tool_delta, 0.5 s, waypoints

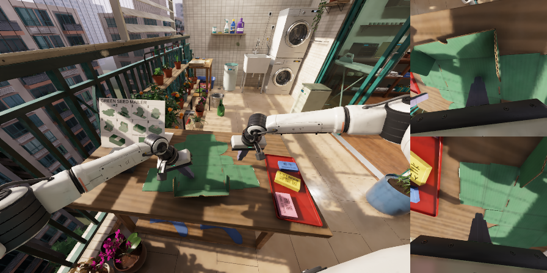R 169 491 464, -1 94 33, -100 0 -3, 0. L -65 528 386, 36 91 20, -93 38 -3, 0. Base. Head -18 38. Camera 1365, 0 61 79, 100 0 0

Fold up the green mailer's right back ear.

R492497538500491500500 L507510516498502500500 B500500500 E501500
